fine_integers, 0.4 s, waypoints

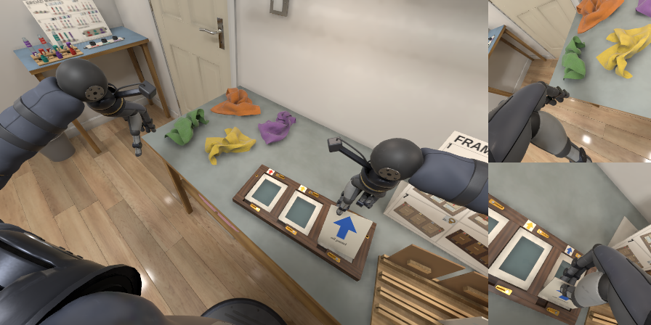R 451 -124 133, -39 15 -91, 86 -29 -42, 0, tips 15 40 124, 23 52 125, 7 53 124, -10 43 56, -22 42 51. L 423 437 226, -14 -6 -99, -90 -40 16, 96, tips 15 12 123, 21 -106 124, 4 -106 125, -13 -107 122, -28 -104 102. Base. Camera 124 28 611, 62 23 -75, 35 -94 0
45094,-12394,13299,-22506,-16018,3346,0,1549,3951,12409,2318,5236,12521,710,5321,12449,-1040,4316,5561,-2191,4167,5073,42333,43656,22645,25217,-16434,-1327,9600,1509,1200,12309,2108,-10567,12423,400,-10621,12530,-1252,-10690,12154,-2813,-10438,10221,0,0,0

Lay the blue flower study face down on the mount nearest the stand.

44204,-13552,12931,-22203,-15398,2404,0,1802,5355,11905,2233,4475,12228,616,4683,12106,-1063,4349,5539,-2148,4163,5070,42319,43700,22687,25222,-16436,-1326,9600,1509,1200,12309,2108,-10567,12423,400,-10621,12530,-1252,-10690,12154,-2813,-10438,10222,18,0,8
